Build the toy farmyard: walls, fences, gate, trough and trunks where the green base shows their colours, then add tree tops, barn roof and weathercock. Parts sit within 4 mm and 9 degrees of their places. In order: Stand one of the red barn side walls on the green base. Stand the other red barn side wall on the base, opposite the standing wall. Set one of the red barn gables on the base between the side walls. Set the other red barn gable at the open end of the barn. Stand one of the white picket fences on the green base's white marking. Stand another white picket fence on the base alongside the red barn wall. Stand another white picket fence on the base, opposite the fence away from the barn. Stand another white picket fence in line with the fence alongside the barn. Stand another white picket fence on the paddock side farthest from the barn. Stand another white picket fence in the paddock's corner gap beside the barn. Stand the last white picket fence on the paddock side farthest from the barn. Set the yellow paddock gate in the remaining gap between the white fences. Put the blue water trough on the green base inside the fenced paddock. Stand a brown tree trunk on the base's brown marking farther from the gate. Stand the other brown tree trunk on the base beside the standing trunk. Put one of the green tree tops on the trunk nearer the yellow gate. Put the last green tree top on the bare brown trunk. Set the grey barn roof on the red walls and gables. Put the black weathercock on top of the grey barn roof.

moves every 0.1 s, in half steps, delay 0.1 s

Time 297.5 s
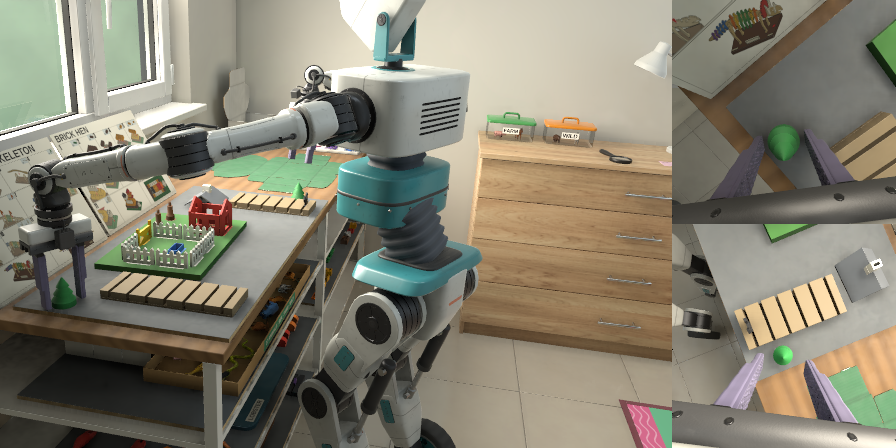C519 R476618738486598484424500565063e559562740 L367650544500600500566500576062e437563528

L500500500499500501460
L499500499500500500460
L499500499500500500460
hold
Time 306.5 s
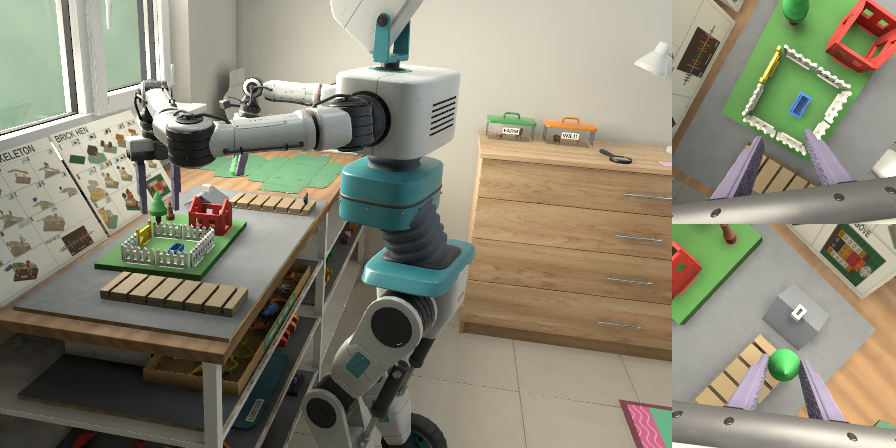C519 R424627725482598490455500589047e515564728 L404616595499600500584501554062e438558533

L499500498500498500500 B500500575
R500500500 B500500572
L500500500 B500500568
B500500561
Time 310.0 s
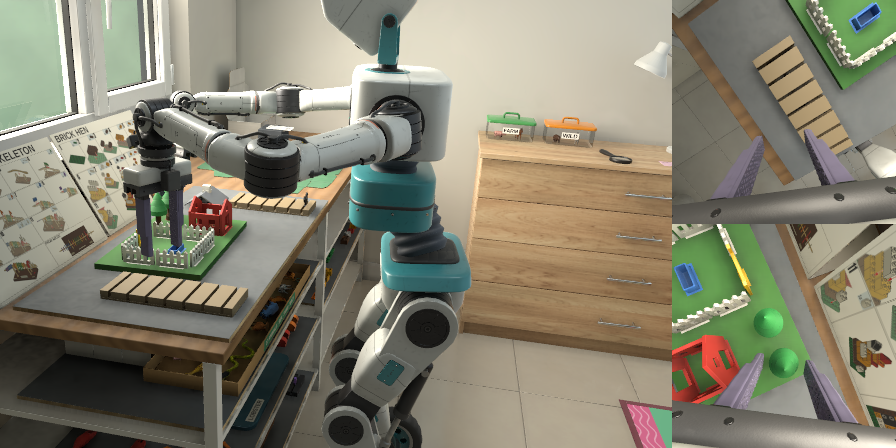C519 R390630670486598484424500565063e470566704 L420616542500600500557500582062e478559495

R498442500
R500448502500502500500
R504458514502508500500
R509470531502516498474
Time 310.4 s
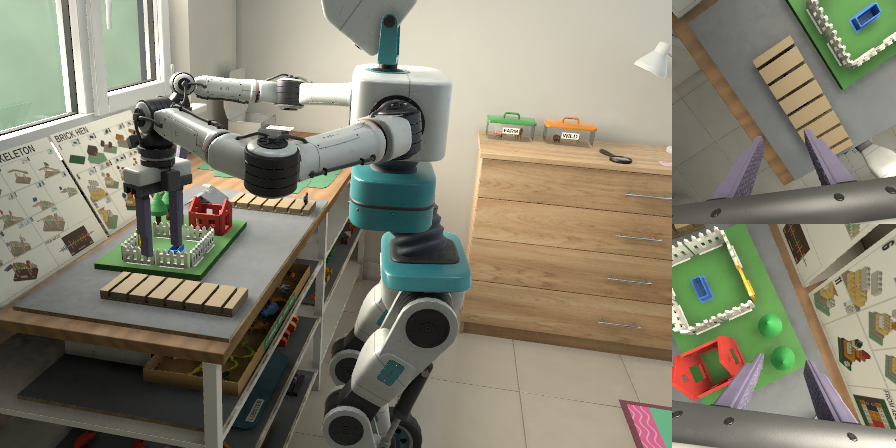C519 R390618670486598485425500566063e470560705 L420616541500600500557500582062e478559495

R518488560503530493500
R524500585505544493500
R529514605507554491500
R532528612506560487500
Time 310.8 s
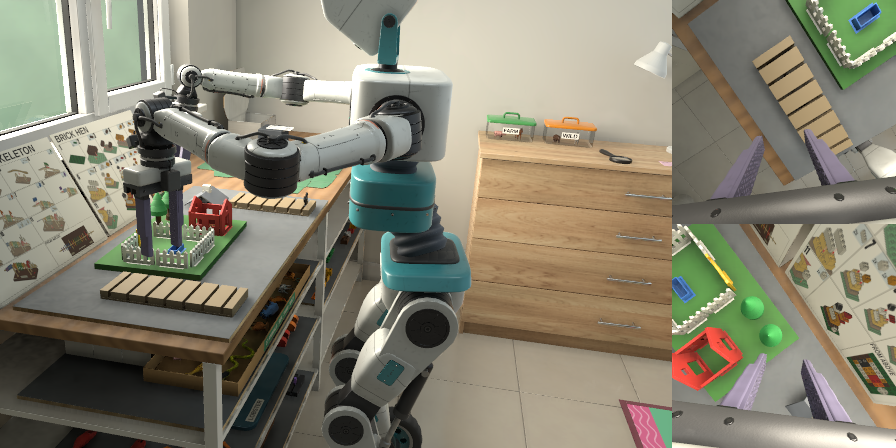C519 R394616685487599491445500584044e473558712 L420616542500600500557500582062e478559495

R534540614506562487500
R534546614504562487500
R533548606502556488500
R529548591502550488500
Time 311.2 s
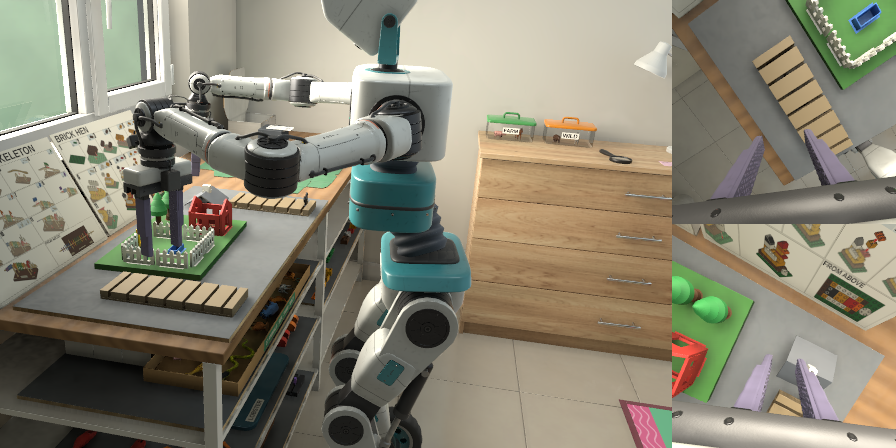C519 R401625710494600499489501599037e479560719 L420616542500600500557500582062e478559495

R521546566501536492500
R513538541501522496500
R507522521502512498500
hold
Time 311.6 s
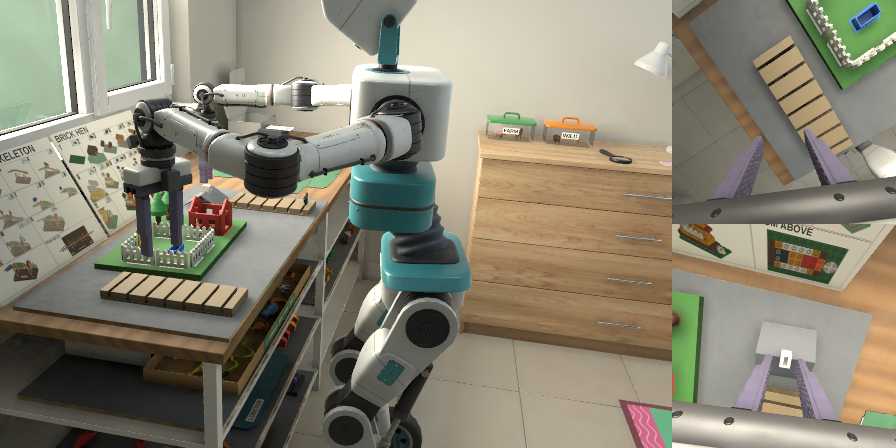C519 R405634723500600500513500599037e480563720 L420616542500600500557500582062e478559495

hold
hold
R498508498
R498516498
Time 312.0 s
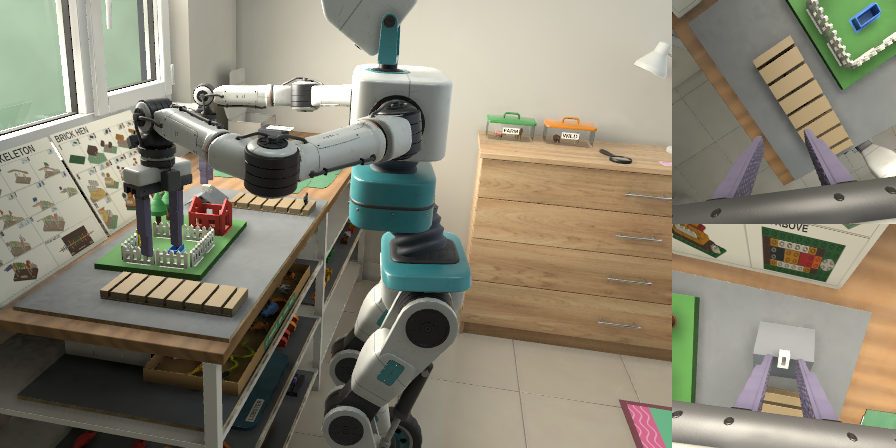C519 R405634723500600500514500599037e480564720 L420616542500600500557500582062e478559495

R500520498
R502520500
R500518500
R500514500
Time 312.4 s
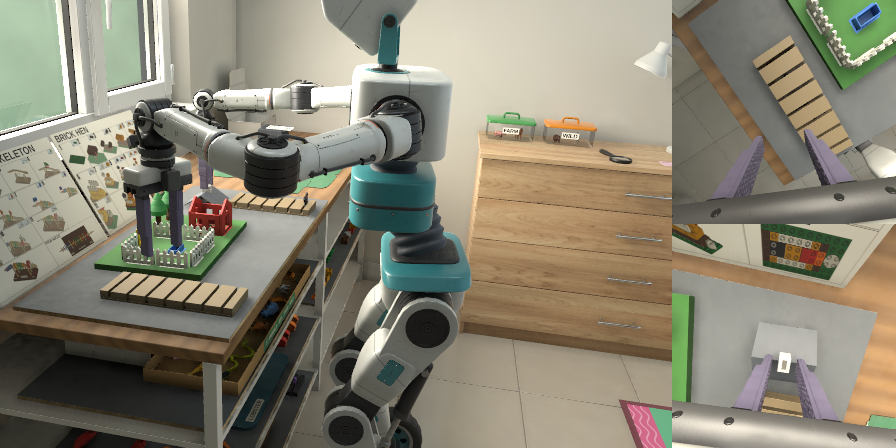C519 R405638723500600500514500599037e480565720 L420616542500600500557500582062e478559495

R500508498
hold
hold
R500500500500500500463
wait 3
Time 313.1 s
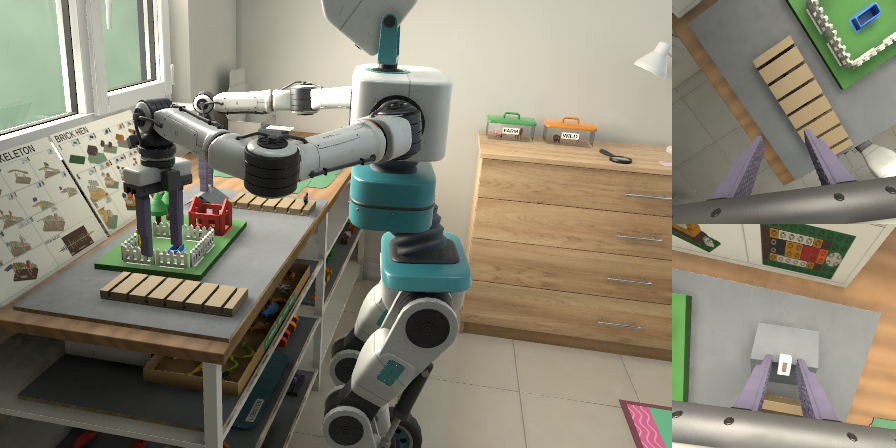C519 R405640723500600500514500599037e480566719 L420616542500600500557500582062e478559495

hold
hold
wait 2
R500482500
R500464498500498500500
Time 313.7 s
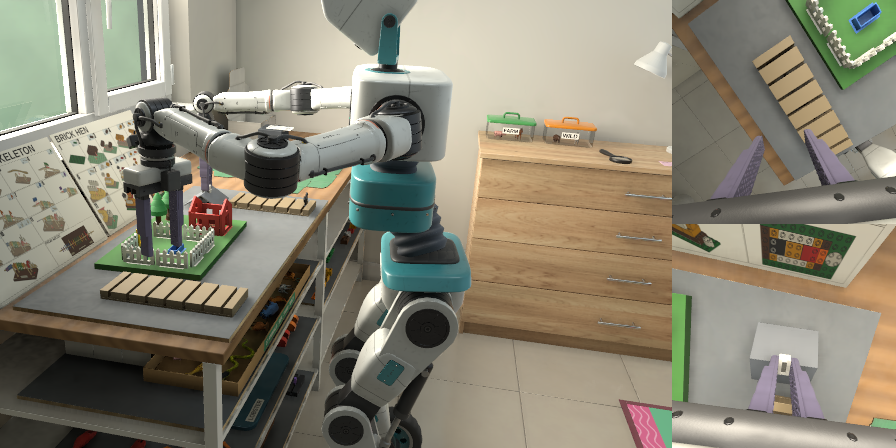C519 R405640723500600500514500599017e480566719 L420616542500600500557500582062e478559495

R502450489500492500500
R506446475500484500500
R509440456500472500500
R516438437500460498500
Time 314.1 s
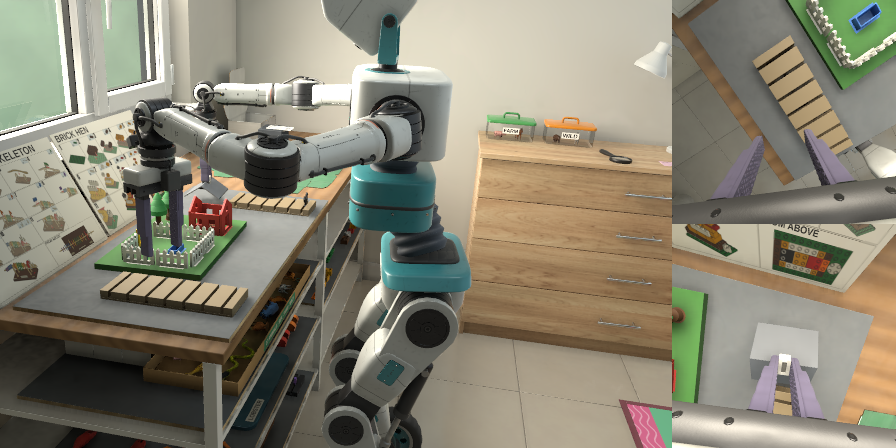C519 R405630720499600500507500600017e481562722 L420616542500600500557500582062e478559495

R520438424500450498500
R521440416498444498500
R521442414498444498500
R520446412500444498500
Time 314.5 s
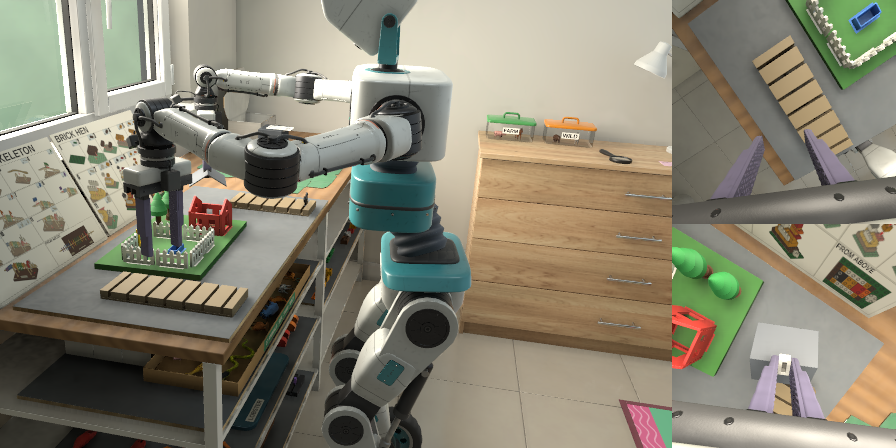C519 R409617704500600500472499596017e482558723 L420616542500600500557500582062e478559496

R520452412500442500500
R520460412498442500500
R520474412498444498500
R521488414500444498500
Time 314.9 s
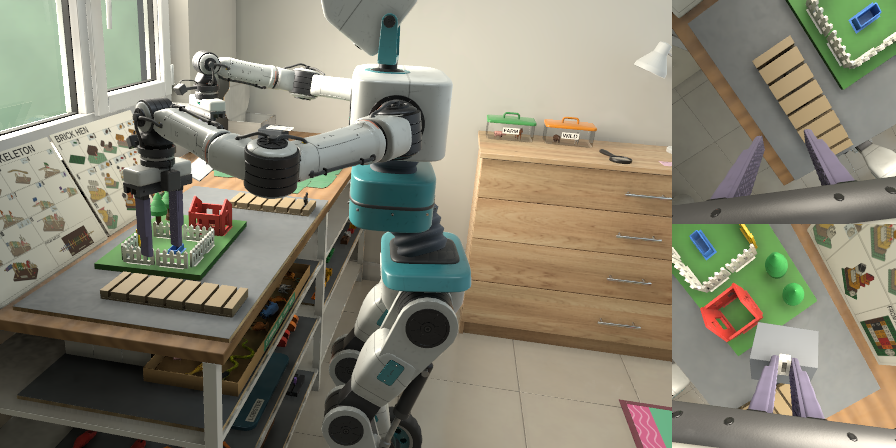C519 R414606685499600500434499575017e479554720 L420616542500600500557500582062e478559496

R520500412500444500500
R519510414500444500500
R518518420500448498500
R515522431498454498500
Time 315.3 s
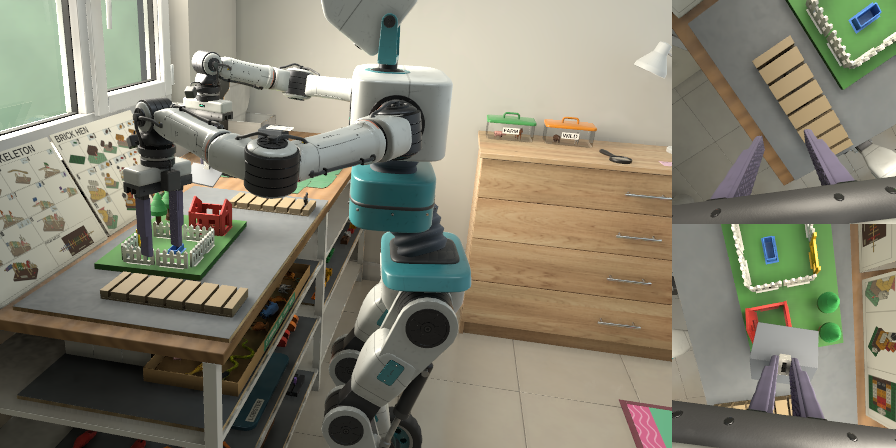C519 R419606666499600501408499540017e474555714 L420616542500600500557500582062e478559496

R512522449498466500500
R509520468500480500500
R503512483500490500500
hold
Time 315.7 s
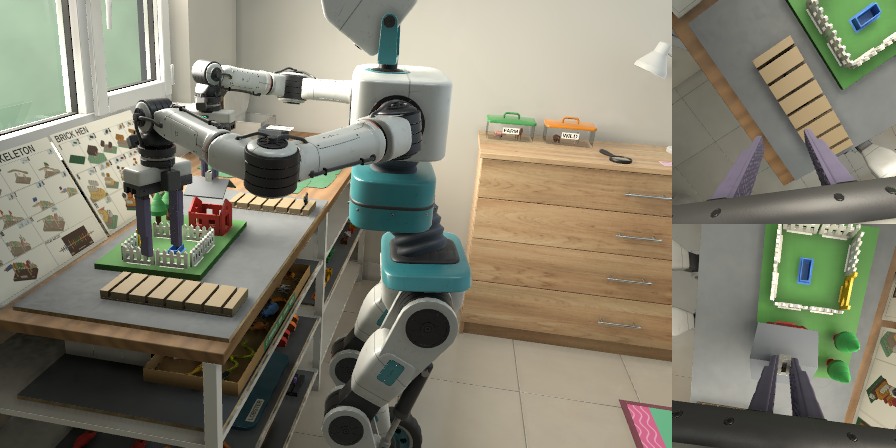C519 R421610654500600500401500515017e471557709 L420616542500600500557500582062e478559496

hold
hold
hold
R500514500
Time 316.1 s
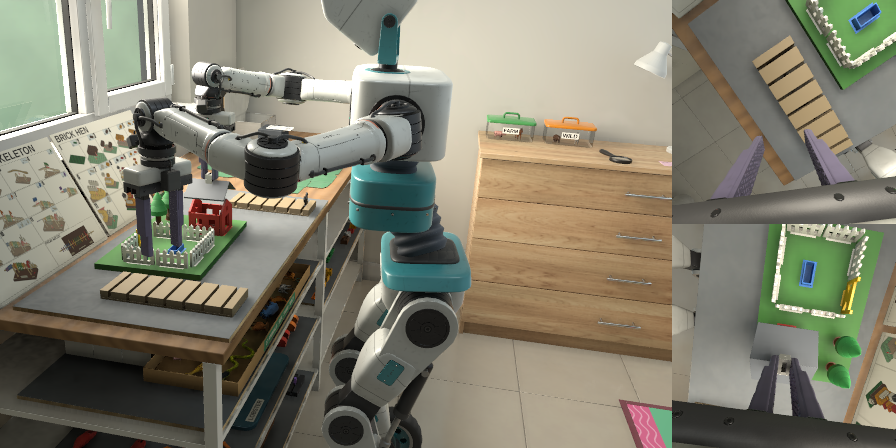C519 R421611654500600500401500513017e471557709 L420616542500600500557500582062e478559496

R500528502
R500534502
R500532500
R500528500
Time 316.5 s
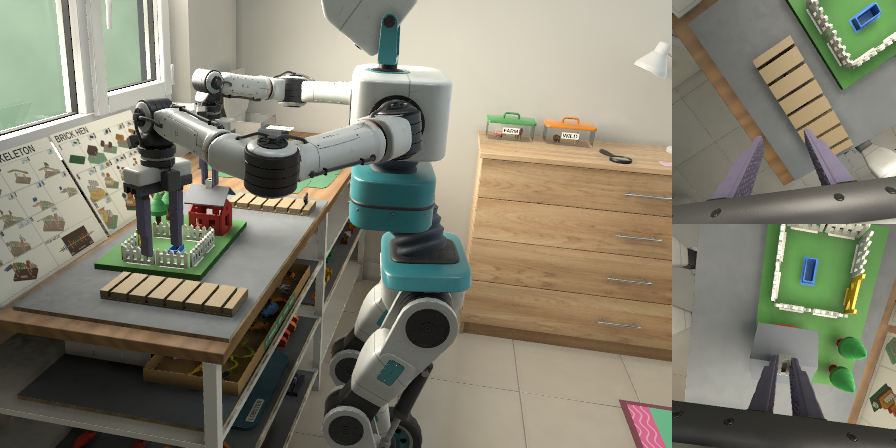C519 R422616654500600500401500513017e471559709 L420616542500600500557500582062e478559495

R500522500
R500518500
R500516500
R500512500
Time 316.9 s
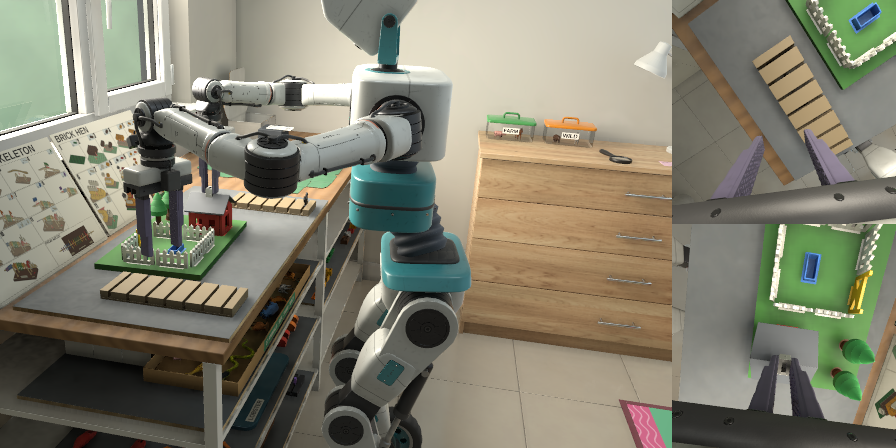C519 R421621654500600500401500513017e472562709 L420616542500600500557500582062e478559495

hold
hold
R500502500500500500519
hold
hold
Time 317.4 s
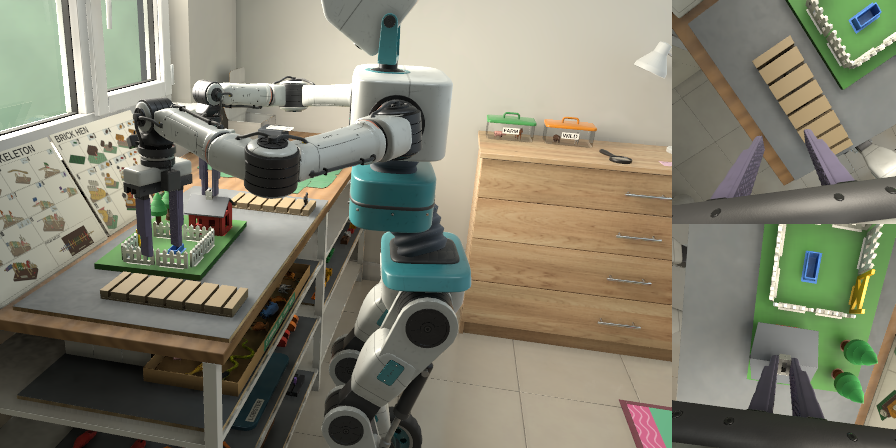C519 R421622654500600500401500514017e472562709 L420616542500600500557500582062e478559495

hold
hold
hold
R500494500
R500482500
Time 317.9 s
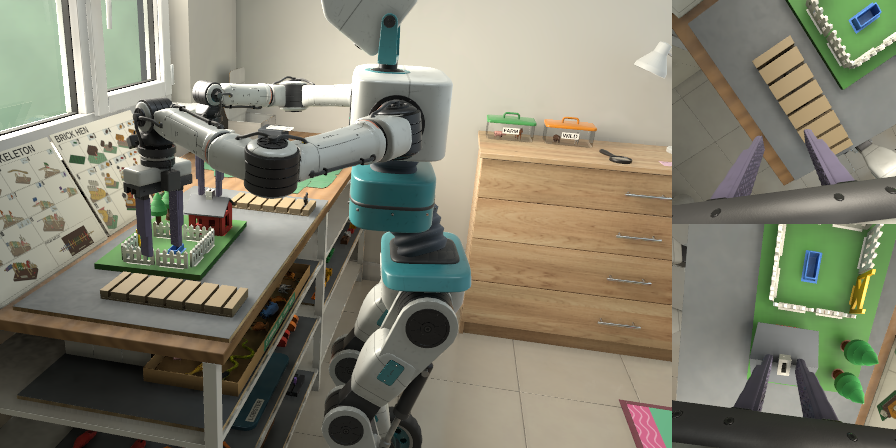C519 R421622654500600500401500514036e472562709 L420616542500600500557500582062e478559495

R500472500
R500468500
R507470503
R516478514
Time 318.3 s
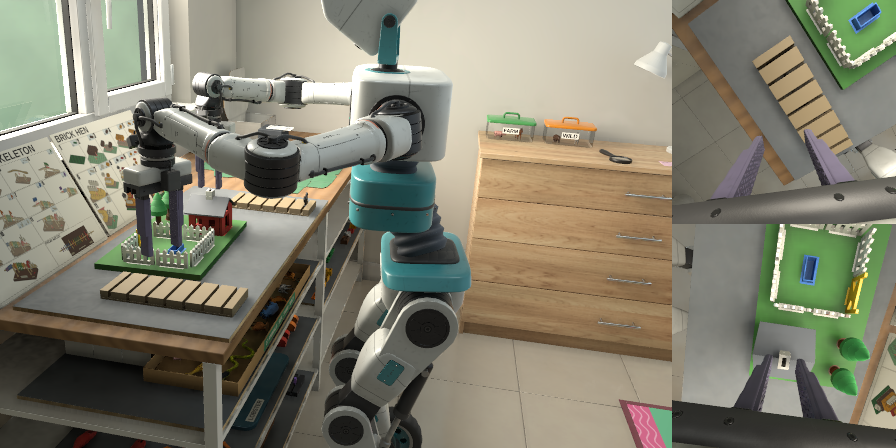C519 R422616654500600500401500514036e472560709 L420616542500600500557500582062e478559495

R531484530
R548488547500502500500
R564494561500502500488
R574500571500502498500
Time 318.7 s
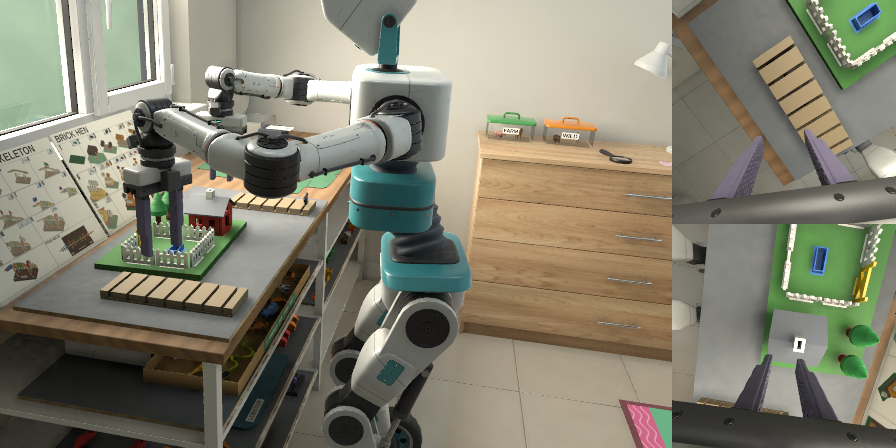C519 R430613662499600500401499514036e476559717 L420616542500600500557500582062e478559495

R579508575
R581514574500502498500
R581522574
R579528575500502498500
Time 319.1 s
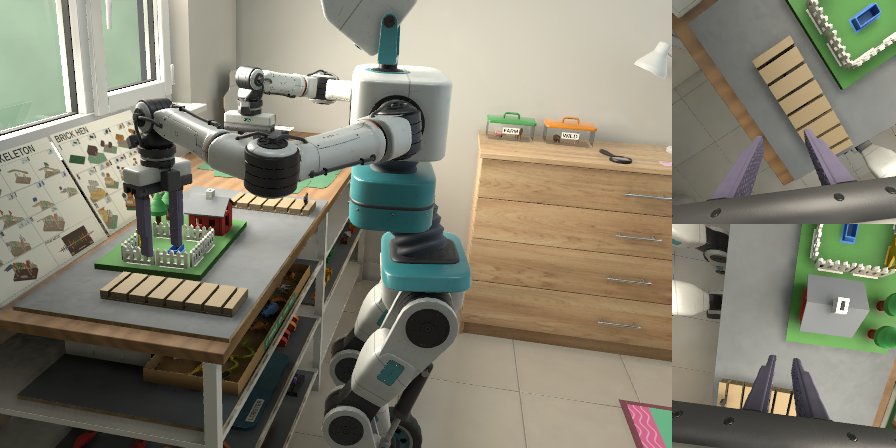C519 R447615678499600500401499516024e493560733 L420616542500600500557500582062e478559495

R579532577
R579534577500502498500
R579536575
R579538575502502498500
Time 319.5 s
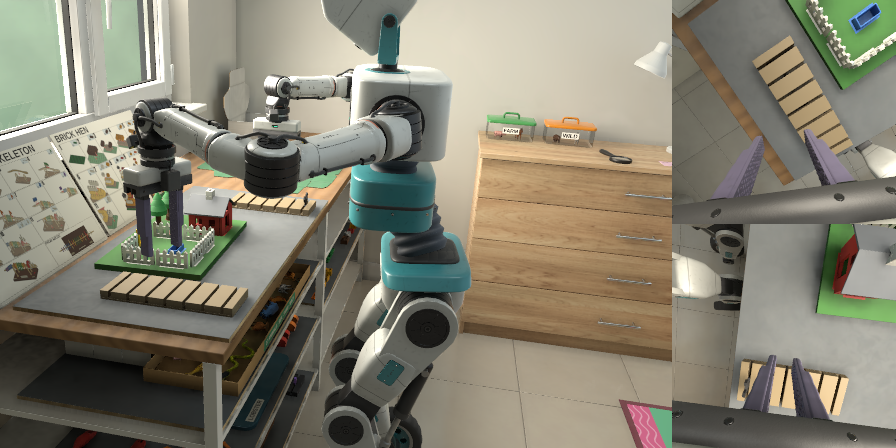C519 R464622695499600499401499517024e516559745 L420616542500600500557500582062e478559495

R576536571
R569534564500502500500
R555530552500502500500
R538526536
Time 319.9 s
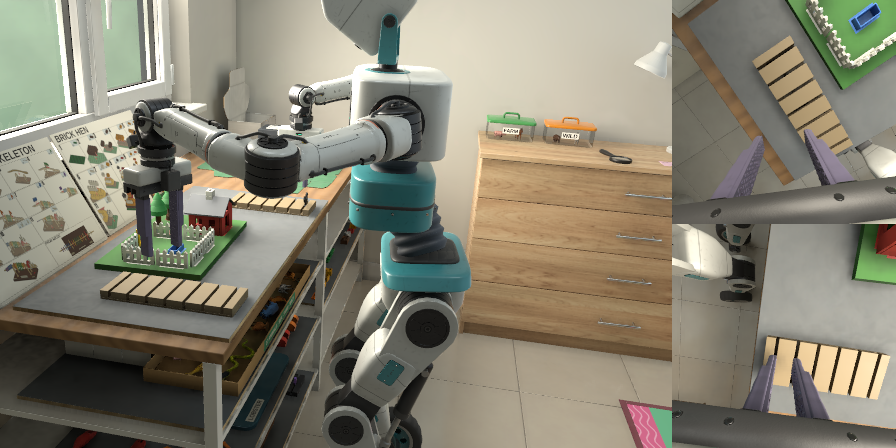C519 R479630710499600500402499518024e541552749 L420616542500600500557500582062e478559495

R522518521
hold
R500502502
hold
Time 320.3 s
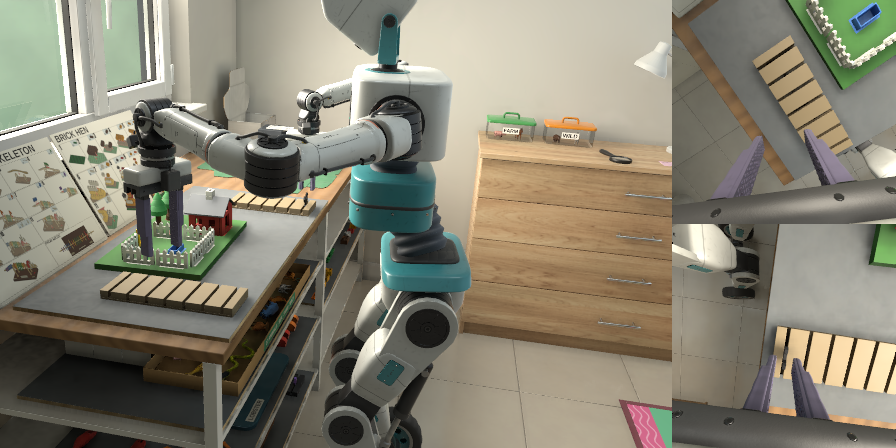C519 R483633713500600500402500518024e548549748 L420616541500600500557500582062e478559495

hold
R495498507500498500500
R491496518500492500500
R481496533500484500500
